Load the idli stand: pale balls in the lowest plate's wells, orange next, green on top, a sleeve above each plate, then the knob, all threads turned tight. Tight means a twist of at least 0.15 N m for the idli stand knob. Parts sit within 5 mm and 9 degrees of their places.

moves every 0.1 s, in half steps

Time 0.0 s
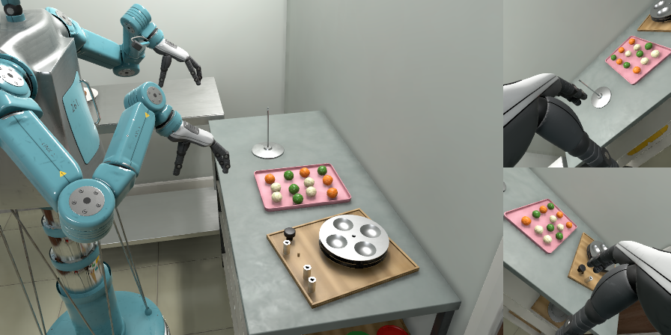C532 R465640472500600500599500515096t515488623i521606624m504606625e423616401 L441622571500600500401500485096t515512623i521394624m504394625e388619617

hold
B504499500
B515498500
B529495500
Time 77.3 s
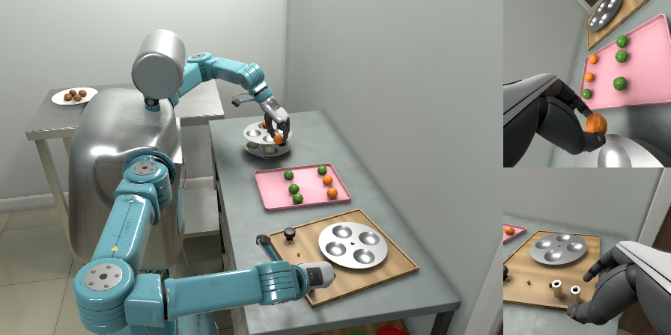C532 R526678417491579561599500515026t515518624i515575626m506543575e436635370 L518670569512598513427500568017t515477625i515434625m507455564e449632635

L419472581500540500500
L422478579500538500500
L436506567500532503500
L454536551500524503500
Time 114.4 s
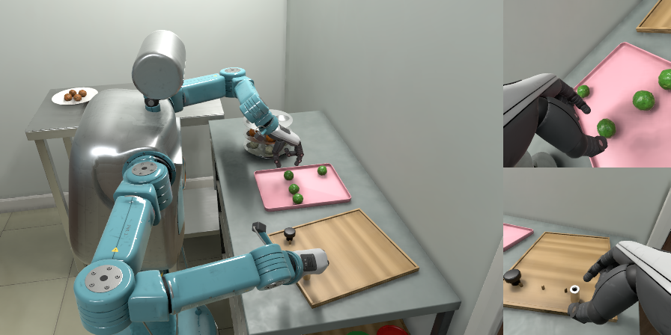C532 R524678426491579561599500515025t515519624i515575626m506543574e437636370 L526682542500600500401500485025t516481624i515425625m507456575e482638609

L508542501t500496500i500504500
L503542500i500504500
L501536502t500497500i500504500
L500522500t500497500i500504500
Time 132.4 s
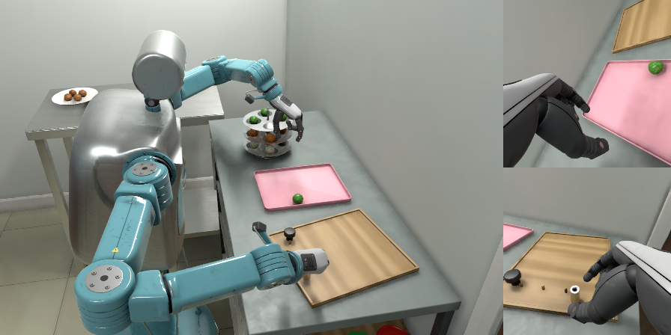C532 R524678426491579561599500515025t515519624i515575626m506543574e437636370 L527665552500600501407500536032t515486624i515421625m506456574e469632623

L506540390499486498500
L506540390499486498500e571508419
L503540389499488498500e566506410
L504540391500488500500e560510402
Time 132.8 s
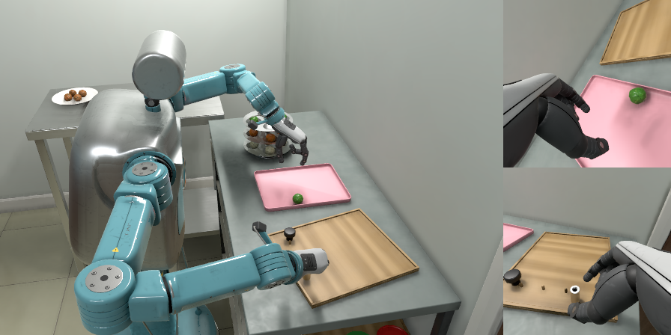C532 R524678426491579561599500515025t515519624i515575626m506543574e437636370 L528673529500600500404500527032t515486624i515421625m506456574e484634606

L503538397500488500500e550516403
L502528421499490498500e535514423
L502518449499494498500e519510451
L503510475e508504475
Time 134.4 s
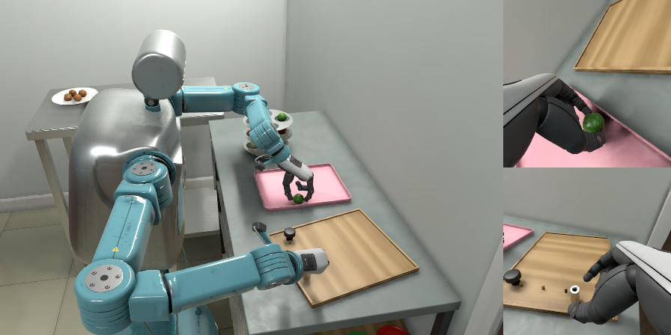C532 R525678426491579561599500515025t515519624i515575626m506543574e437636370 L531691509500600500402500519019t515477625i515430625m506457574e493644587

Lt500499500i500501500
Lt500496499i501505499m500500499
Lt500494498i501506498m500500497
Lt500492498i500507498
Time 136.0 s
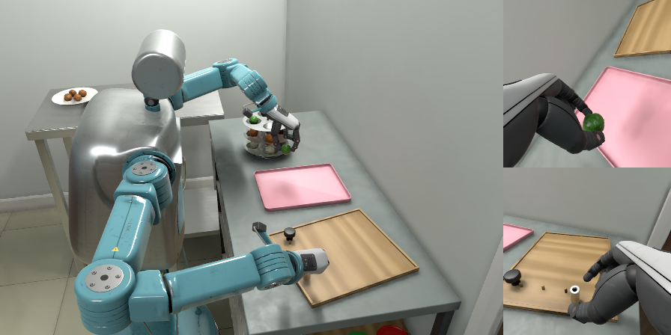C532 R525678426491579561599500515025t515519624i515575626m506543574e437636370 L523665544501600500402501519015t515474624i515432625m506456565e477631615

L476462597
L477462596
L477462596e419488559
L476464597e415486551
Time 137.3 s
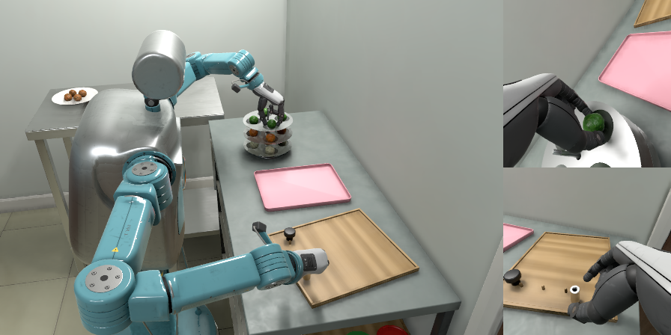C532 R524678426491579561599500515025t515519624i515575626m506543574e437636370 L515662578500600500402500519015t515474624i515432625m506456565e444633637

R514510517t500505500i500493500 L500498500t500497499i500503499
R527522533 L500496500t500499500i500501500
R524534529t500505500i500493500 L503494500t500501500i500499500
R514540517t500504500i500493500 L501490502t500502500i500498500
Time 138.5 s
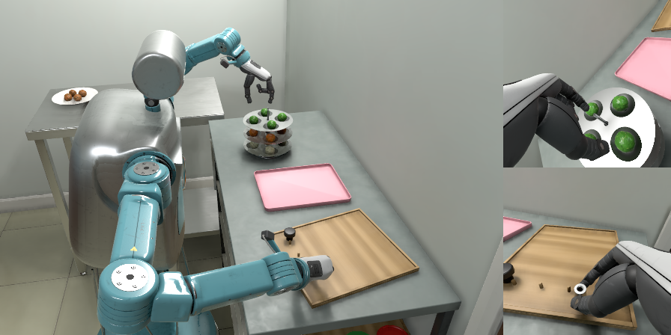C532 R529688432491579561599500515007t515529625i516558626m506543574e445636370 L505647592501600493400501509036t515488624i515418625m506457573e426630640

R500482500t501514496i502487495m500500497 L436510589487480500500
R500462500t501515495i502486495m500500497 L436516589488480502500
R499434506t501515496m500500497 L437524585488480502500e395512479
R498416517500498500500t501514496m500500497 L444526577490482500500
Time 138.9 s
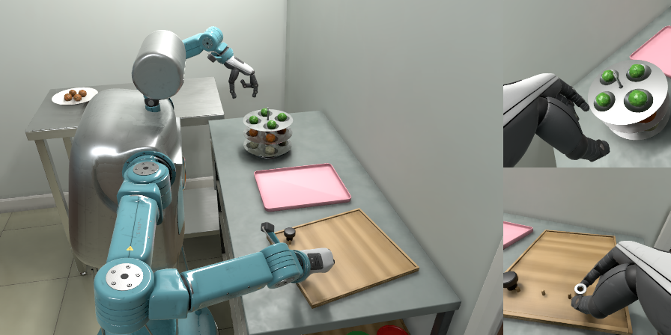C532 R529680432491579561599500515005t515530624i516557626m506544570e444635370 L490650612502599483400501492036t515489624i515418625m506457574e401632638

R496422549500494500500m500500497 L458522560493486501500
R493442583500492500500 L472516538496490501500
R491462606500492500500m500500497 L488508517
R490472614501492502500
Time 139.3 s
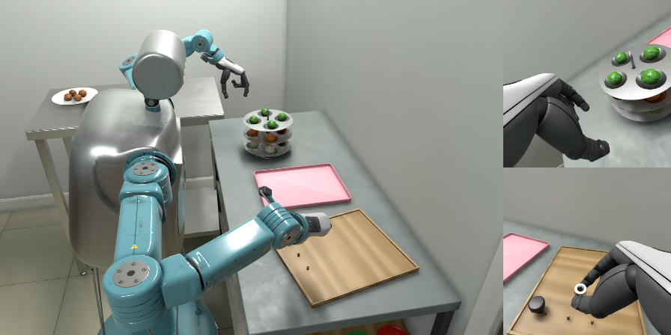C532 R528668444489579560598500519005t515530624i516557626m506544567e450634371 L484653621504598479401500485036t515489624i515418625m506457574e391634634

R488478615501490502500t502514496m500500497 L501500502
R488480615500490500500
R488480615500492500500e593488532
R489478617503492500500m500501498e597482543
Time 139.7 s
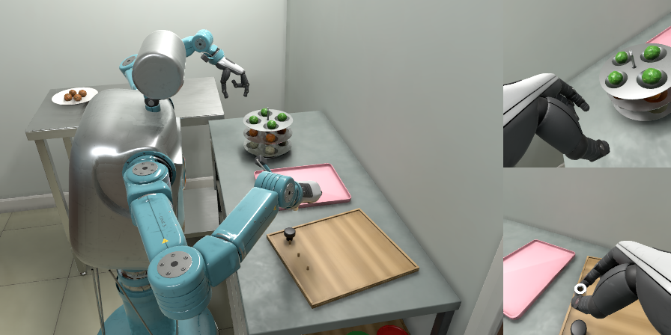C532 R525663472484579559597500526005t515530624i516557626m506544564e469633376 L484654621503598480401500485036t515489624i515418625m506457574e391634634

R491478616502492499500e600476556
R488480615500490500500
R488480615500490500500
R490478614501492502500
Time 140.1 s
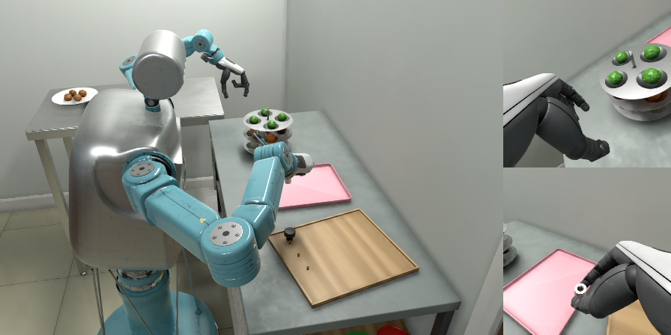C532 R523659493480579558595500532006t515530624i516557626m506545562e490629390 L484654621503598480401500485036t515489624i515418625m506457574e391634634

R490478614503492500500
R488478615502492499500e571474597
R488480615500492500500
R488478615500490500500
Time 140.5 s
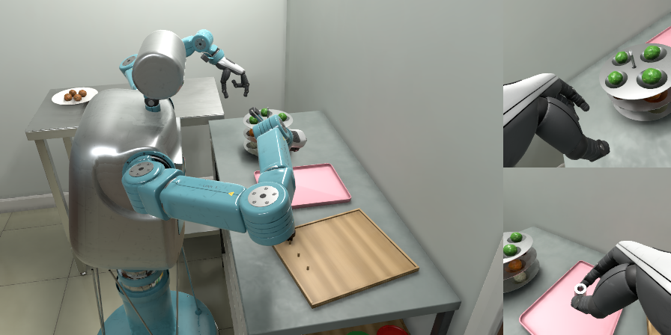C532 R520655517477579557593500538006t515530624i516557626m506545562e505624410 L484654621503598480401500485036t515489624i515418625m506457574e391634634

R488480615502490499500
R490478614502492499500e532478608
R490478614502492499500
R488478615502492499500
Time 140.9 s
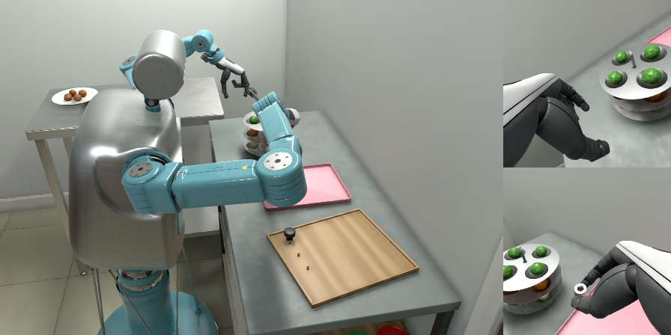C532 R517650544472579555589500545006t515530624i516557626m506545562e512620434 L484654621503598480401500485036t515489624i515418625m506457574e391634634

R488478615502490499500
R490478614500490500500e496486612
R490480614500492500500e486484612
R490480614502492499500e477488611
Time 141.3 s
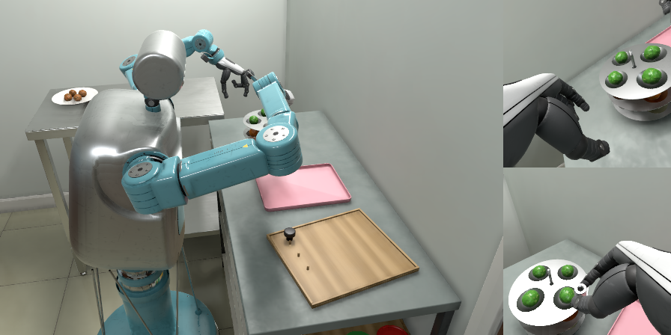C532 R515645568468579552586501551006t515530624i516557626m506545562e512617458 L484654621503598480401500485036t515489624i515418625m506457574e391634634

R489480610502492499500e467480605
R493484599502492499500e462482596
R496498568
R499512537503498500500
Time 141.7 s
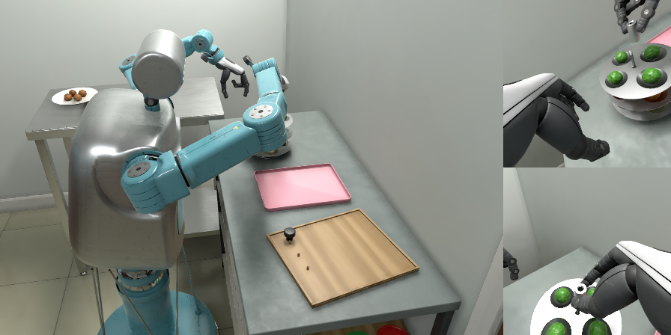C532 R512643588466579550583500556006t515530624i516557626m506545562e505615477 L484654621503598480401500485036t515489624i515418625m506457574e391633634

R503512513
hold
hold
hold
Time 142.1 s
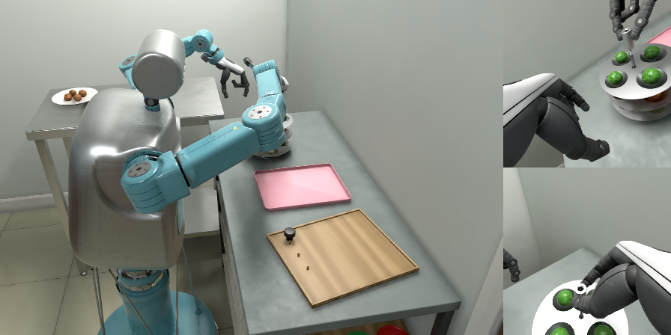C532 R512644590466579551583500556006t515530624i516557626m506545562e505616479 L484654621503598480401500485036t515489624i515418625m506457574e391633634

R503500500
R506500501
R503504500
R500506500
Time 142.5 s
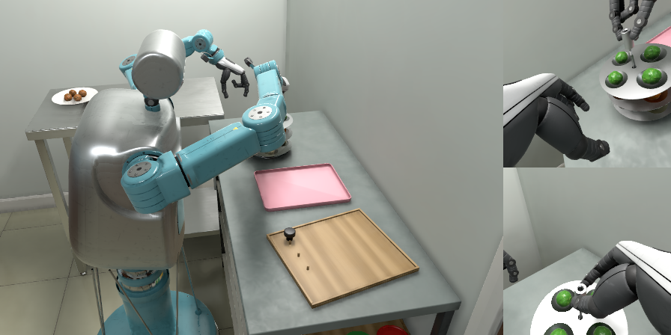C532 R513645590466579551583500556006t515530624i516557626m506545562e505617479 L484654621503598480401500485036t515489624i515418625m506457574e391633634

R500508500
R500510500
R500514500
R500518500
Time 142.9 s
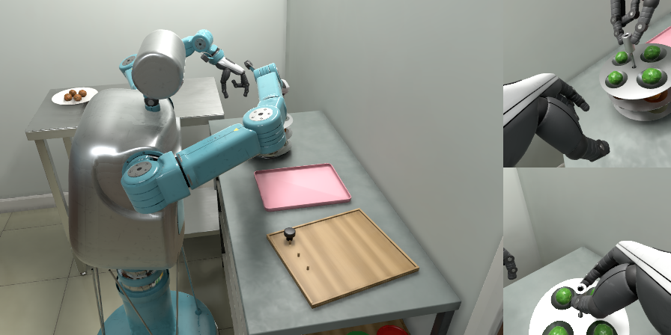C532 R513647590466579551583500556006t515530624i516557626m506545562e505618479 L484654621503598480401500485036t515489624i515418625m506457574e391633634

R500522500
R500528500
R500538500
R502544499
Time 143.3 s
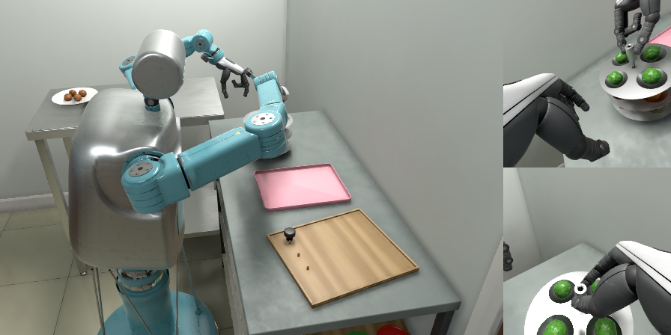C532 R513654590466579551583500556006t515530624i516557626m506545562e506621479 L484654621503598480401500485036t515489624i515418625m506457574e391633634

R500536500
R500524500
R500512500
hold
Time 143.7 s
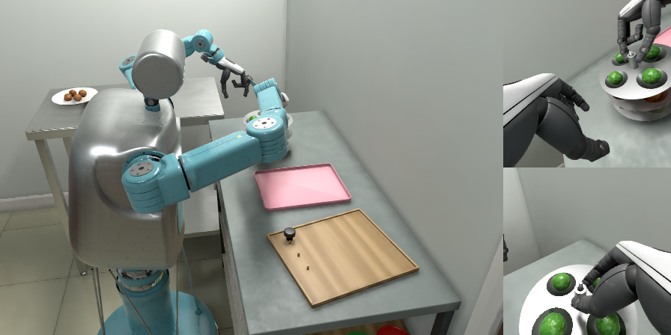C532 R513659590466579551583500556006t515530624i516557626m506545562e506624478 L484654621503598480401500485036t515489624i515418625m506457574e391633634

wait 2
Lt500501500i500499500m500500501
Lt500506501i501493501m499499512
Lt500514501i503488501m498489532
Lt500519499i505481499m498460546
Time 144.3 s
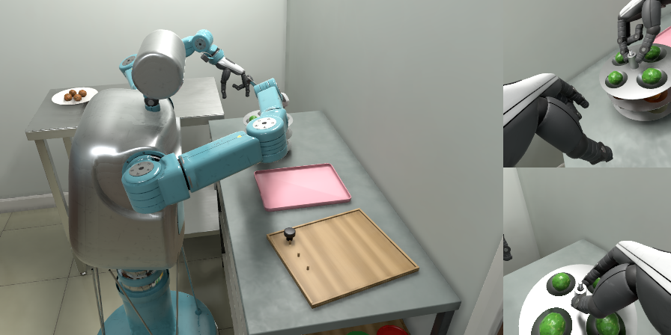C532 R513659590466579551583500556006t515530624i516557626m506545562e506624478 L484654621503598480401500485047t515495625i516411626m505456590e391633634

Lt500517498i505487499m499441536
Li503490498m500458517
Lm501477501
Lm500489499
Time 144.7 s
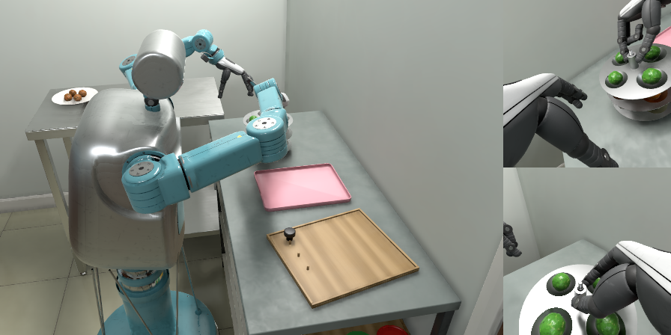C532 R513658590466579551583500556006t515530624i516557626m506545562e506624478 L484654621503598480401500485096t515512623i521395624m504400625e391633634

hold
hold
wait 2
Rt500507498i501493498 Lt500489501i500505501m500506500
R500498500t500501500i500499500 Lt500484501i500511501m500512500
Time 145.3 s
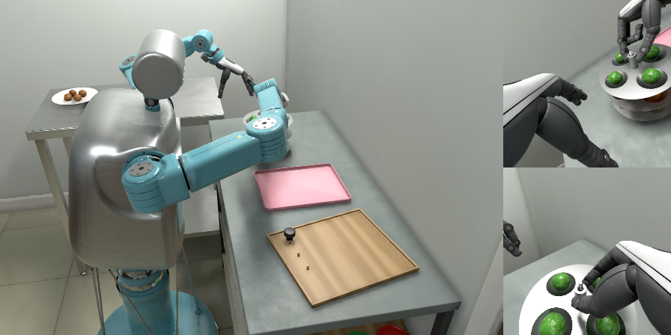C532 R513659590466579551583500556006t515530624i516557626m506545562e506624478 L484654621503598480401500485096t515512623i521395624m504394625e391633634

Rt500499500i500501500 Lt500485501i500513501m500513500
Rt500498500i500501500 Lt500487500i500511500m500512500
Rt500498500i500502500 Lt500494500i500511500m500512500
Rt500498500i499503500 Lt500494500i500509500m500505500
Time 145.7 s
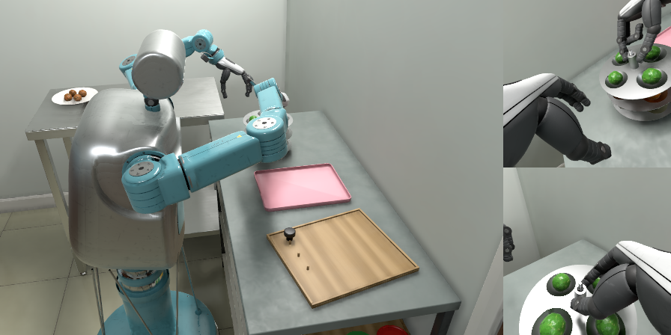C532 R513658590466579551583500556010t515528625i516559626m506545562e506624478 L484654621503598480401500485068t515493624i521411626m504410625e391633634

Rt500493500i499511500m500499504 Li500504500m500505500
Rt500488500i499515500 Li500499500m500501500
Rt500484500i500518499m500499508 Lt500494500i500502500m500503500
Ri500513499m500500505 Lt500499500i500501500m500501500
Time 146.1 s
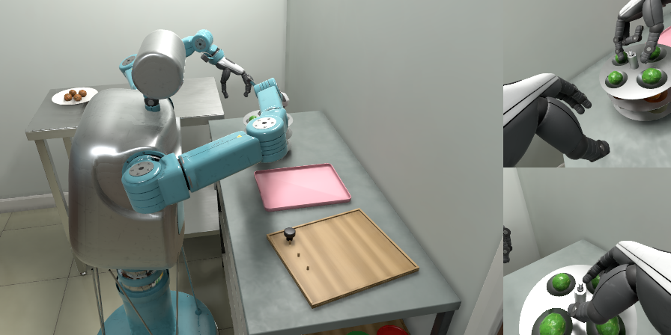C532 R513658590466579551583500556028t515516625i515575626m506544567e506624478 L484654621503598480401500485057t515488624i521416626m504416625e391633634

Rt500495500m500500506 Lt500495500i500505500m500502500
Rm500500504 Lt500502500i501500500
hold
hold
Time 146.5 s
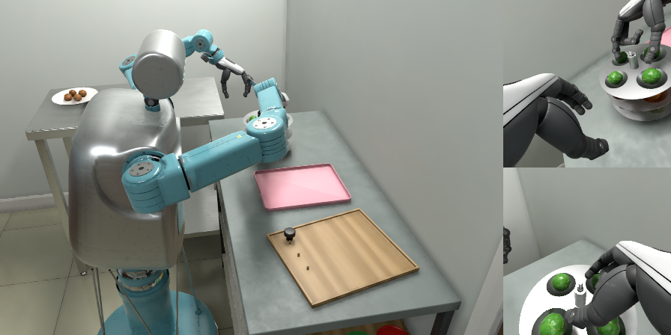C532 R513658590466579551583500556037t515511625i515582625m506543574e506624478 L484654621503598480401500485055t515487624i521418626m504418625e391633634

Lt500502500
R500498500
R500494500 L501498492
R500490500 L505498478500504500500
R502484496e499482498 L513496453500508500500
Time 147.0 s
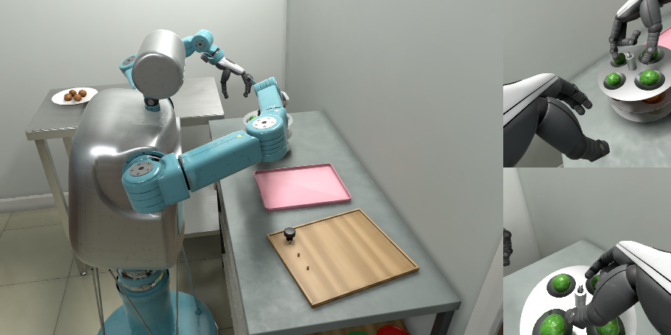C532 R513657590466579551583500556037t515511625i515582625m506543574e506623478 L484653620503598480401500485056t515488624i522418626m504418625e392633634

R507474489e501478489 L523492424503512500500
R520460474499498498500 L528488405504514499500
R533448455496492495500 L531488395504514499500
R543450439491486489500 L532490394504516499500
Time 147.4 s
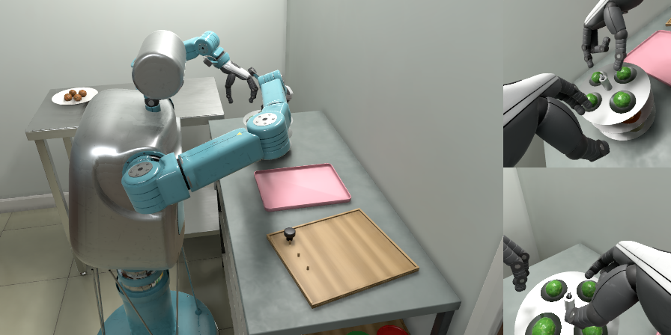C532 R517649585466580550582499557037t515511625i515582625m506543574e508619474 L489651601502598482400501495056t515488624i522418626m504418625e404632638

R550464428486478486500 L532490394504516499500
R556478423482472481500 L529494394502516499500
R558484422482468481500 L528500392502516499500e614484497
R555484422482468481500 L527506393504516499500
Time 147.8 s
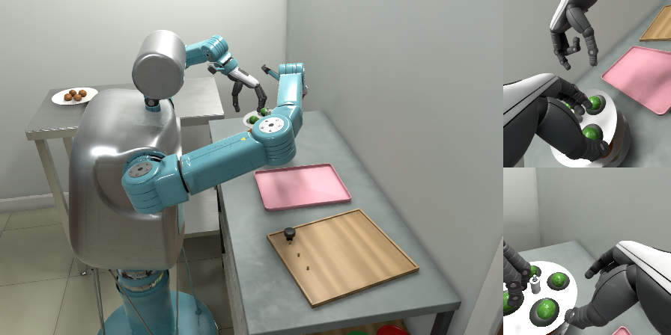C532 R528644569468589534570497572037t515511625i515582625m506543574e510618465 L496650578500599485400501507056t515488624i522418626m504418625e427630640

R553484423482470478500 L527510393504516499500
R553486423482470478500 L527516393503516497500
R555484425482470481500 L525522395503516497500
R545486435485474484500 L522526394504516499500e612490445
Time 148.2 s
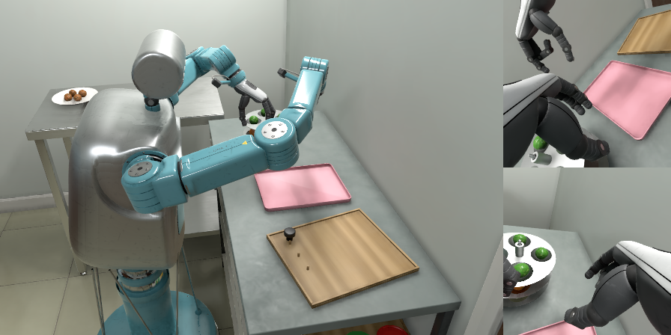C532 R538641554475595519555498584037t515511625i515582625m506543574e511617460 L501653559500599488401502517056t515488624i522418626m504418625e453628633

R532492453489482486500 L522526394504516499500e606490437
R518496475492490491500 L522526394503516497500e598494428
R508496491 L521528395502516499500e589502422
R502498499 L521530395502516499500e581504416
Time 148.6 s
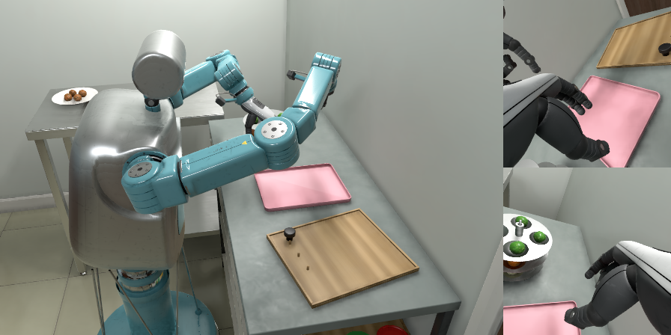C532 R545640545481598509545500590037t515511625i515582625m506543574e511616459 L505658537499600491404502528056t515488624i522418626m504418625e474626618

L521528395503516497500
L523528396503516497500
L523528396503516497500
L521528395504516499500
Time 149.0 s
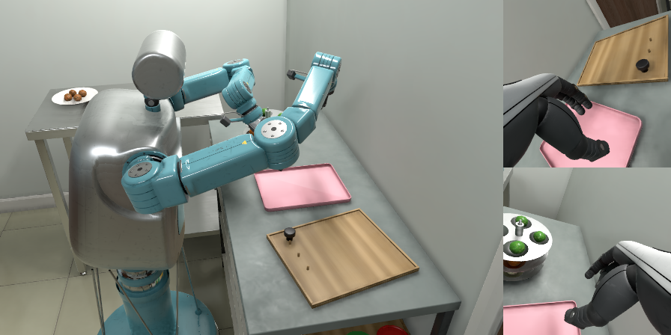C532 R545640545482598509544500590037t515511625i515582625m506543574e511616459 L510665512499600494408501540056t515488624i522418626m504418625e488628598

L521528395504516499500e538506404
L522528394503516497500e529504406
L523528396503516497500
L523528399502516499500
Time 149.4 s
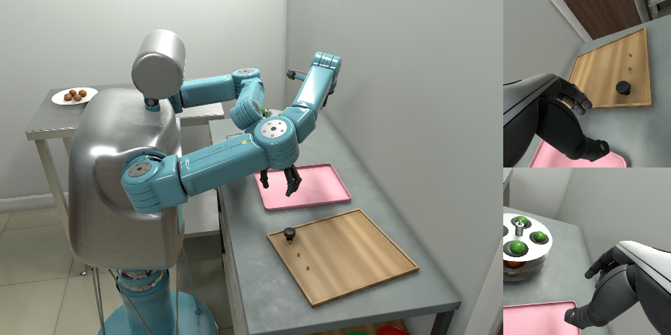C532 R545640545482598509544500590037t515511625i515582625m506543574e511616459 L515671490499600498414500551056t515488624i522418626m504418625e495629577

L523526401502516499500
L519522415502514499500
L513514440502508499500
L509508467500504497500
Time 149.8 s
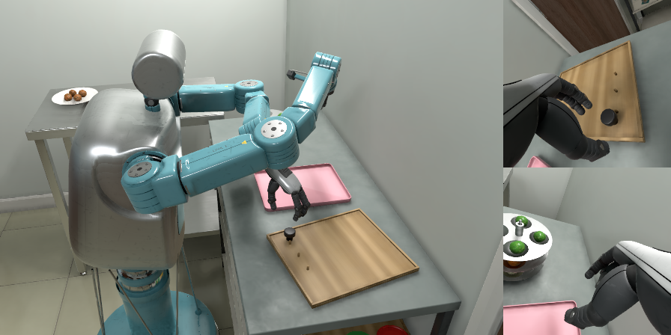C532 R545640545482598509545500590037t515511625i515582625m506543574e511616459 L519676473499600500419499558056t515488624i522418626m504418625e496632561

L504504486499502498500
hold
hold
hold
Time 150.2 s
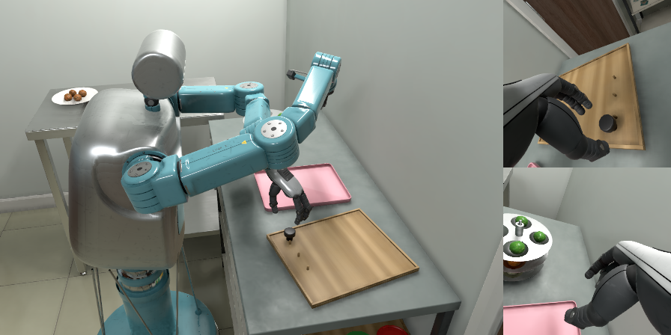C532 R545640545482598509545500590037t515511625i515582625m506543574e511616459 L519676471500600500419500559056t515489624i522418626m504418625e496632559

L506512492t500494500i500505500m500505500
L512524483t500489500i500511500m500511500
L512538483t500488500i500512500m500512500e499514483
L507546489t500489500i500512500m500512500
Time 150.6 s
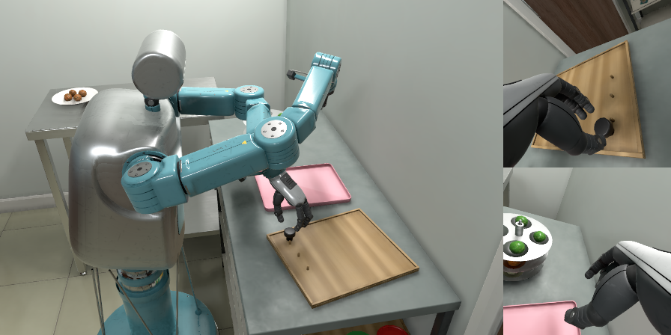C532 R545640545482598509545500590037t515511625i515582625m506543574e511616459 L521682468500600500419500559034t515478624i522429626m504429625e496634557

L502546496t500497500i500506500m500505500
L502538499t500497500i500504500m500504500
L500522500t500499500i500503500m500501500
Lt501491498i499507498m500503499
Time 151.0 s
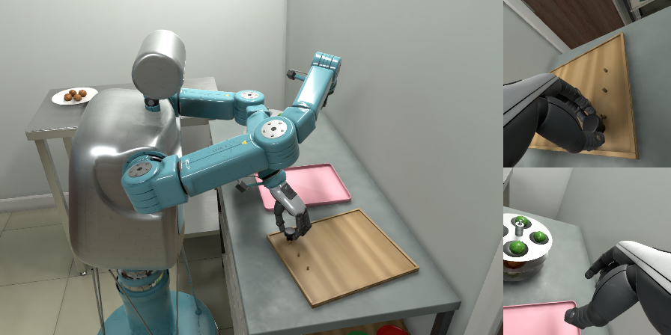C532 R545640545482598509545500590037t515511625i515582625m506543574e511616459 L521688468500600500419500559027t515475625i522434626m504434625e496638556

Lt502484495i499511496m500505498
hold
Lt501487497i500509498m500504499
hold
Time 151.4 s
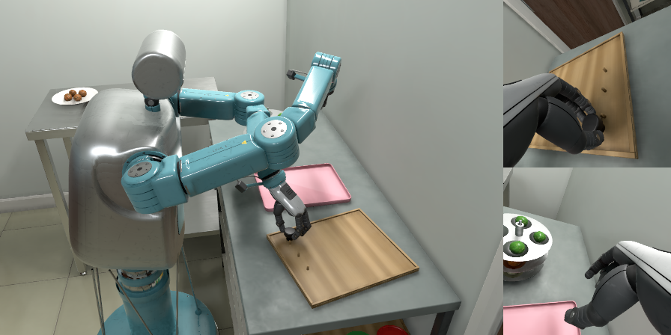C532 R545640545482598509545500590037t515511625i515582625m506543574e511616459 L521689468500600500419500559024t515474624i522435625m504434625e496639556

Lt501487497i499510497
hold
Lt501489498i499508498m500503499
hold
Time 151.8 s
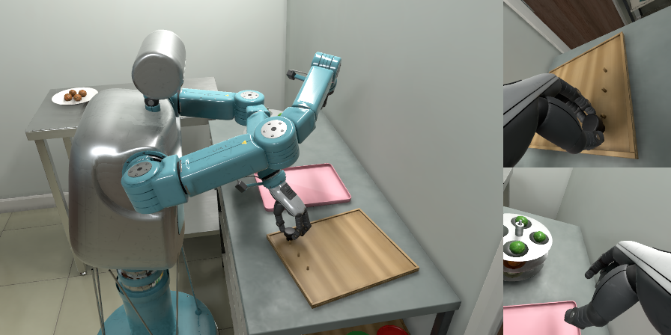C532 R545640545482598509545500590037t515511625i515582625m506543574e511616459 L521688468500600500419500559024t515474624i521435625m504435625e496639556

Lt501490498i500507498
L500498500m500502499
L500484500t501492498i500506498
L500464500
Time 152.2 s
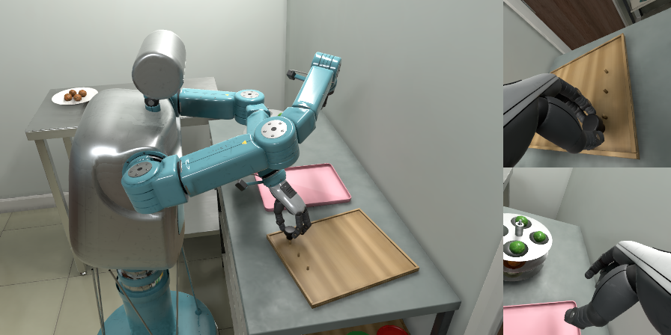C532 R545640545482598509545500590037t515511625i515582625m506543574e511616459 L521686468500600500419500559025t515474624i522435625m504434625e496638556

L501436504
L500416516500496500500t501491498e500436513
L497420547500484500500t501489497i499507498e498420535
L495436576500474500500i499508498e497438559
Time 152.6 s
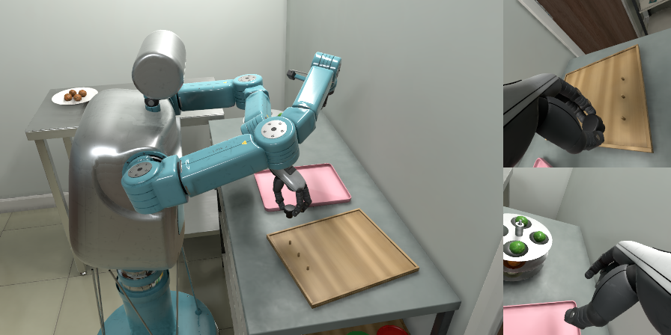C532 R545639545482598509545500590037t515511625i515582625m506543574e511616459 L521671474500600500415500553025t515474624i521435625m504434625e496626560

L493456599500466500500t501488497i499509498m500504499e495462573
L492468607501462502500t501487497i499510498e492472576
L493474609501460502500e488478574
L493476609501460502500m501504499e484480572
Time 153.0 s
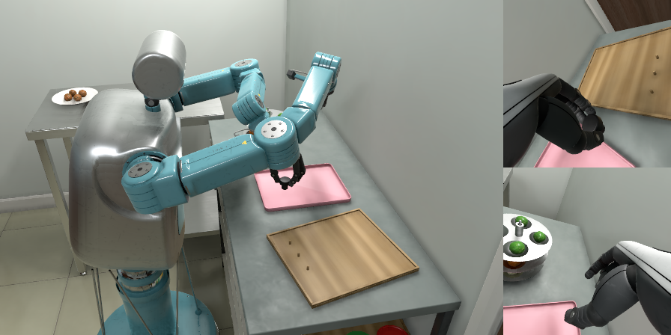C532 R545639545482598509545500590037t515511625i515582625m506543574e511616459 L519664496500600499404500528024t514474624i521435626m504435625e494620575

L493476609501460502500t501488497i500509497e480480570
L493478606501460502500t501489498i500508498m501503499e477482567
L494478603501460502500t501490498i500507498m500503499e475484564
L494478603503460500500t501491498e472484561
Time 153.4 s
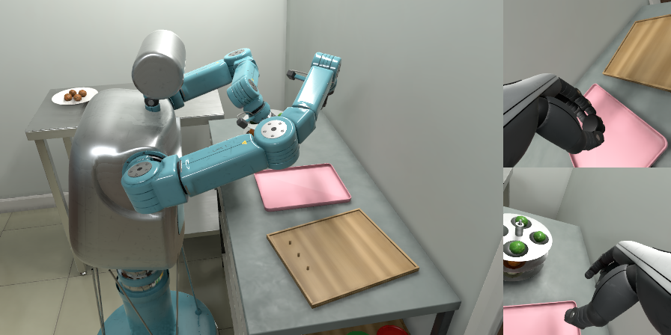C532 R545640545482598509545500590037t515511625i515582625m506543574e511616459 L518659515500600499400500504024t514474624i522435626m504435625e489616590

L494476603502460499500i499506498m500502499e468484562
L494478603500460500500t501492498e462482562
L494478603501460502500e456470559
Re499494498 L492476604501458502500t501491498e450466559
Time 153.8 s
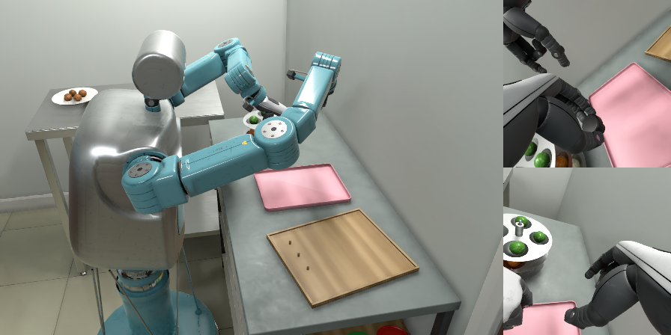C532 R545640545482598509545500590037t515511625i515582625m506543574e511616459 L516655537500600499403500475025t514475624i521435625m504435625e481612604

L494476603501460502500t502489498i500507498m500503499e442462555
L494476603501460502500t502488497i500508498e442472555
L492476604501460502500e437470549
L493476606500460500500e436476545
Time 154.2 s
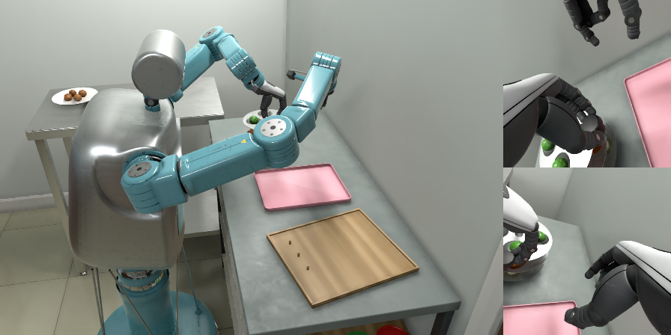C532 R545640545482598509544500590037t515511625i515582625m506543574e511615459 L515650559500600499415499448024t515474624i522435625m504435625e469605615

L493474609502460499500e433478542
L492474607503462500500e439490539
L492476604501464502500e441490532
L495480595500466500500e450496528
